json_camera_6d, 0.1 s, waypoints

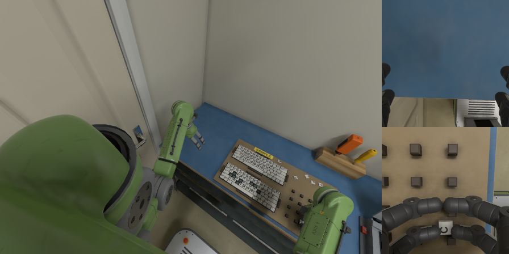R 501 426 642, 19 73 65, -57 62 -54, 0, tips 18 -10 129, 18 6 128, -18 14 131, -18 -14 131. L -5 65 814, 12 52 85, 81 44 -38, 126, tips 18 74 147, 18 -74 147, -18 -74 147, -18 74 147. Base. Camera 791, 0 -66 -75
{"right": {"position": [0.501, 0.426, 0.642], "rotation": [0.803, 0.269, -0.531, -0.565, 0.625, -0.539], "gripper": 0.000, "thumb": [0.018, -0.010, 0.129], "index": [0.018, 0.006, 0.128], "middle": [-0.018, 0.014, 0.131], "ring": [-0.018, -0.014, 0.131]}, "left": {"position": [-0.005, 0.065, 0.814], "rotation": [0.567, -0.737, 0.367, 0.815, 0.437, -0.381], "gripper": 0.126, "thumb": [0.018, 0.074, 0.147], "index": [0.018, -0.074, 0.147], "middle": [-0.018, -0.074, 0.147], "ring": [-0.018, 0.074, 0.147]}, "base": [0.000, 0.000, 0.000]}

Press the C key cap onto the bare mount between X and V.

{"right": {"position": [0.501, 0.423, 0.638], "rotation": [0.803, 0.269, -0.532, -0.566, 0.624, -0.539], "gripper": 0.001, "thumb": [0.018, -0.009, 0.129], "index": [0.018, 0.005, 0.127], "middle": [-0.018, 0.006, 0.127], "ring": [-0.018, -0.006, 0.127]}, "left": {"position": [-0.005, 0.065, 0.815], "rotation": [0.569, -0.734, 0.370, 0.814, 0.440, -0.379], "gripper": 0.126, "thumb": [0.018, 0.074, 0.147], "index": [0.018, -0.074, 0.147], "middle": [-0.018, -0.074, 0.147], "ring": [-0.018, 0.074, 0.147]}, "base": [0.000, 0.001, 0.000]}
